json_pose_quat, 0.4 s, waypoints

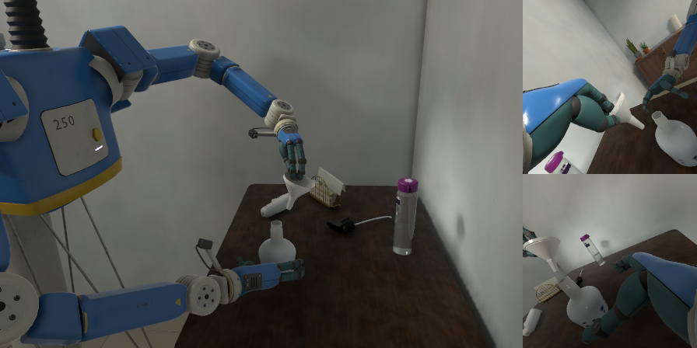R 510 83 93, -9 95 -29, 100 9 0, 96, tips 15 -22 117, 21 116 118, 4 117 119. L 530 267 237, 21 -46 -86, -49 71 -51, 0, tips 16 -40 124, 21 -52 125, 4 -52 125. Camera 744 -700 612, -28 89 -35, 96 28 -4
{"right": {"position": [0.510, 0.083, 0.093], "rotation": [0.439, -0.541, -0.595, -0.401], "gripper": 0.096, "thumb": [0.015, -0.022, 0.117], "index": [0.021, 0.116, 0.118], "middle": [0.004, 0.117, 0.119]}, "left": {"position": [0.530, 0.267, 0.237], "rotation": [0.038, -0.274, 0.925, -0.262], "gripper": 0.000, "thumb": [0.016, -0.040, 0.124], "index": [0.021, -0.052, 0.125], "middle": [0.004, -0.052, 0.125]}}

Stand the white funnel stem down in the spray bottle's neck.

{"right": {"thumb": [0.015, -0.023, 0.117], "index": [0.021, 0.117, 0.117]}, "left": {"position": [0.504, 0.223, 0.238], "rotation": [0.134, -0.091, 0.950, -0.267], "thumb": [0.015, -0.052, 0.120], "index": [0.020, -0.045, 0.122], "middle": [0.004, -0.048, 0.123]}}
